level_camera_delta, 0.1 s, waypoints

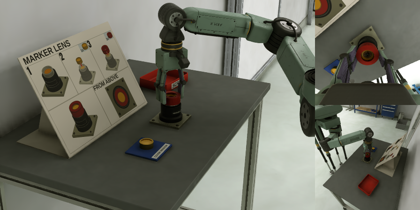R 44 640 1486, 0 100 0, 88 0 48, 56. Camera 727, 0 41 91, 100 0 0

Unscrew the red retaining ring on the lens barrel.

R500498499500449500491
